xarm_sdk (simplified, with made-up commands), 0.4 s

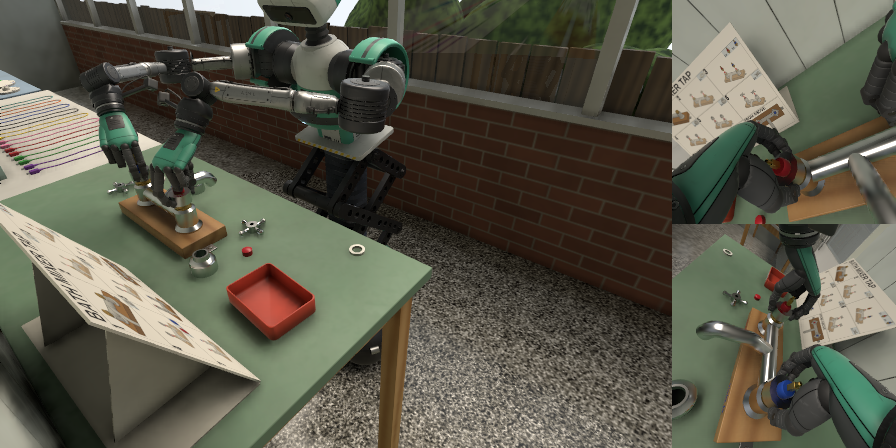R 617 -91 963, -1 -1 -100, 36 93 -1, 38, tips 15 19 124, 24 73 125, 6 72 126, -10 41 57, -21 40 52. L 618 89 963, 0 0 -100, -99 -17 0, 38, tips 14 -18 124, 24 -71 125, 6 -72 126, -9 -41 57, -21 -40 53. Base. Camera 943 839 1380, -61 -56 -56, -66 75 -4
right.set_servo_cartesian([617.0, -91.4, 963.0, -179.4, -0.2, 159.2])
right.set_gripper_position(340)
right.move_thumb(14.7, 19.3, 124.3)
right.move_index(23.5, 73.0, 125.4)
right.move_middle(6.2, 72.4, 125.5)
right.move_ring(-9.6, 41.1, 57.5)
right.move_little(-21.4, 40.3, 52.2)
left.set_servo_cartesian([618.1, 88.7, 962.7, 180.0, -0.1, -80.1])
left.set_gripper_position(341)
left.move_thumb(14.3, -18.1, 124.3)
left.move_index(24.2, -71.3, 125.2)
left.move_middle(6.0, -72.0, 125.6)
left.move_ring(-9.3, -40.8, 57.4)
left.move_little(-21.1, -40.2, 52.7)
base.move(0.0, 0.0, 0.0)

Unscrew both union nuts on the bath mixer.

right.set_servo_cartesian([616.3, -90.7, 964.6, -180.1, -0.6, 197.2])
right.set_gripper_position(208)
right.move_thumb(15.8, 35.1, 121.3)
right.move_index(22.7, 64.1, 123.9)
right.move_middle(6.3, 64.0, 123.2)
right.move_ring(-10.6, 42.7, 55.6)
right.move_little(-21.6, 41.7, 50.8)
left.set_servo_cartesian([618.0, 91.1, 963.3, 180.4, 0.0, -42.4])
left.set_gripper_position(211)
left.move_thumb(17.3, -37.2, 120.3)
left.move_index(22.8, -62.0, 123.3)
left.move_middle(5.7, -62.8, 122.6)
left.move_ring(-9.9, -41.4, 56.8)
left.move_little(-21.1, -41.1, 50.8)
base.move(-0.1, 0.0, 0.0)
